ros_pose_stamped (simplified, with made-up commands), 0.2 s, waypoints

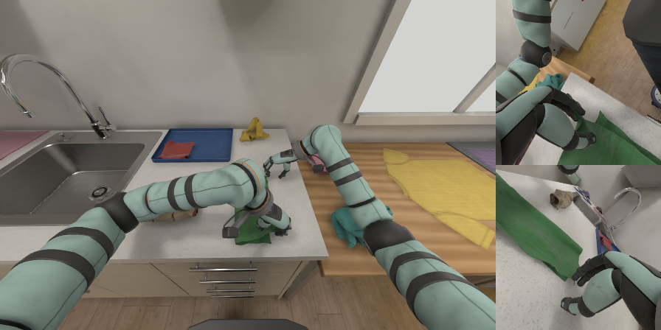R 562 -96 936, 2 14 -99, 18 97 14, 29, tips 13 18 104, 18 60 105, 4 60 105. L 355 -59 947, 16 12 -98, 14 98 14, 29, tips 13 -18 105, 18 -60 105, 4 -61 105. Base. Head 0 35. Camera 154 -1 1364, 73 0 -68, 0 -100 0
right_pose: {position: {x: 0.5619, y: -0.0963, z: 0.9362}, orientation: {x: 0.090, y: 0.993, z: 0.070, w: 0.002}}
right_gripper: {position: 0.0294}
right_thumb: {thumb_x: 0.0125, thumb_y: 0.0184, thumb_z: 0.1043}
right_index: {index_x: 0.0176, index_y: 0.0603, index_z: 0.1050}
right_middle: {middle_x: 0.0036, middle_y: 0.0604, middle_z: 0.1053}
left_pose: {position: {x: 0.3546, y: -0.0590, z: 0.9475}, orientation: {x: 0.076, y: 0.992, z: 0.066, w: 0.074}}
left_gripper: {position: 0.0295}
left_thumb: {thumb_x: 0.0126, thumb_y: -0.0182, thumb_z: 0.1048}
left_index: {index_x: 0.0182, index_y: -0.0600, index_z: 0.1053}
left_middle: {middle_x: 0.0037, middle_y: -0.0605, middle_z: 0.1054}
base: {forward: 0.0000, left: 0.0000, turn_left: 0.000}
head: {pan: 0.000, tilt: 0.611}

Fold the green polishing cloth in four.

right_pose: {position: {x: 0.5606, y: -0.1058, z: 0.9589}, orientation: {x: 0.090, y: 0.993, z: 0.077, w: 0.006}}
right_gripper: {position: 0.0295}
right_thumb: {thumb_x: 0.0127, thumb_y: 0.0185, thumb_z: 0.1043}
right_index: {index_x: 0.0176, index_y: 0.0595, index_z: 0.1050}
right_middle: {middle_x: 0.0036, middle_y: 0.0601, middle_z: 0.1053}
left_pose: {position: {x: 0.3527, y: -0.0520, z: 0.9379}, orientation: {x: 0.035, y: 0.998, z: -0.039, w: 0.040}}
left_gripper: {position: 0.0285}
left_thumb: {thumb_x: 0.0126, thumb_y: -0.0192, thumb_z: 0.1048}
left_middle: {middle_x: 0.0038, middle_y: -0.0594, middle_z: 0.1054}
base: {forward: 0.0000, left: -0.0002, turn_left: 0.000}
head: {pan: 0.009, tilt: 0.606}
